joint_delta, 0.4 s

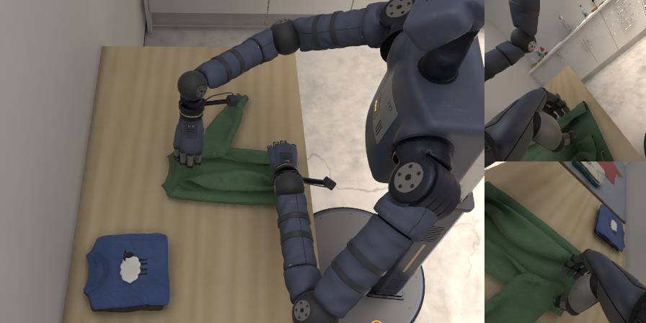R joints 56 19 -62 76 69 -80 -45, 551 -53 67, 3 -28 -96, -2 96 -28, 45, tips 15 17 124, 21 77 126, 4 77 126, -13 76 122, -28 80 110. L joints 40 40 -83 123 51 -34 -9, 306 -41 55, 4 -31 -95, -7 95 -31, 37, tips 15 -21 124, 21 -73 126, 4 -73 125, -13 -74 121, -27 -76 110. Torso joints 731. Base. Camera 407 780 1327, 1 -54 -84, -100 -9 4

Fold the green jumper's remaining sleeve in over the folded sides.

R506547528523593480419514t500493500i500506500m500506500r500508500l500505499 L523569557588503412600503t500502500i500499500m500499500r500499500l500499500 B500500500
